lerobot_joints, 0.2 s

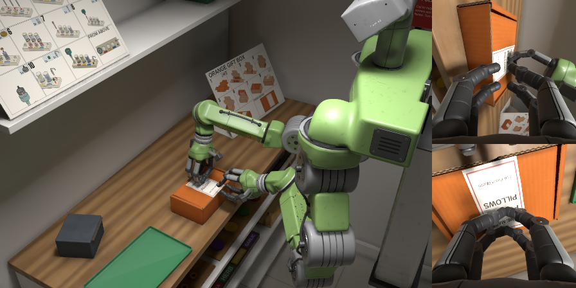R joints -10 4 69 28 50 -119 -24, 569 -68 947, 4 18 -98, 24 95 18, 0, tips 18 -2 144, 18 7 146, -18 5 145, -18 -4 145. L joints -58 -29 40 91 -33 -77 -96, 461 -57 967, 90 -4 -44, 43 -2 90, 11, tips 18 13 147, 18 -14 146, -18 -13 146, -18 13 147. Torso joints 770. Base. Camera -94 1002 1961, 40 -72 -57, -87 -48 0
{"right_j1.pos": -10.0, "right_j2.pos": 3.6, "right_j3.pos": 69.2, "right_j4.pos": 27.6, "right_j5.pos": 50.2, "right_j6.pos": -119.1, "right_j7.pos": -23.8, "right_grip.pos": 0, "right_thumb_x.pos": 18.4, "right_thumb_y.pos": -1.9, "right_thumb_z.pos": 144.4, "right_index_x.pos": 18.4, "right_index_y.pos": 7.0, "right_index_z.pos": 146.2, "right_middle_x.pos": -18.4, "right_middle_y.pos": 4.6, "right_middle_z.pos": 145.4, "right_ring_x.pos": -18.4, "right_ring_y.pos": -4.3, "right_ring_z.pos": 144.6, "left_j1.pos": -57.5, "left_j2.pos": -29.1, "left_j3.pos": 39.6, "left_j4.pos": 91.1, "left_j5.pos": -32.5, "left_j6.pos": -77.1, "left_j7.pos": -96.0, "left_grip.pos": 9, "left_thumb_x.pos": 18.0, "left_thumb_y.pos": 13.2, "left_thumb_z.pos": 146.6, "left_index_x.pos": 18.4, "left_index_y.pos": -13.7, "left_index_z.pos": 145.6, "left_middle_x.pos": -18.4, "left_middle_y.pos": -12.8, "left_middle_z.pos": 146.1, "left_ring_x.pos": -18.4, "left_ring_y.pos": 13.2, "left_ring_z.pos": 146.6, "t1.pos": 770.1, "forward.pos": 0.0, "left.pos": 0.0, "turn_left.pos": 0.0}

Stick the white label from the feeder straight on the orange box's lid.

{"right_j1.pos": -10.0, "right_j2.pos": 4.5, "right_j3.pos": 67.7, "right_j4.pos": 26.7, "right_j5.pos": 50.1, "right_j6.pos": -118.8, "right_j7.pos": -24.0, "right_grip.pos": 0, "right_thumb_x.pos": 18.4, "right_thumb_y.pos": 23.6, "right_thumb_z.pos": 127.2, "right_index_x.pos": 18.4, "right_index_y.pos": -33.6, "right_index_z.pos": 115.6, "right_middle_x.pos": -18.4, "right_middle_y.pos": -36.5, "right_middle_z.pos": 114.5, "right_ring_x.pos": -18.4, "right_ring_y.pos": 33.6, "right_ring_z.pos": 116.4, "left_j1.pos": -60.3, "left_j2.pos": -37.0, "left_j3.pos": 40.9, "left_j4.pos": 98.3, "left_j5.pos": -32.2, "left_j6.pos": -80.6, "left_j7.pos": -93.8, "left_grip.pos": 9, "left_thumb_x.pos": 18.0, "left_thumb_y.pos": 13.0, "left_thumb_z.pos": 146.5, "left_index_x.pos": 18.4, "left_index_y.pos": -13.5, "left_index_z.pos": 146.6, "left_middle_x.pos": -18.4, "left_middle_y.pos": -13.5, "left_middle_z.pos": 145.8, "left_ring_x.pos": -18.4, "left_ring_y.pos": 13.8, "left_ring_z.pos": 146.4, "t1.pos": 769.5, "forward.pos": -0.1, "left.pos": -0.1, "turn_left.pos": 0.0}
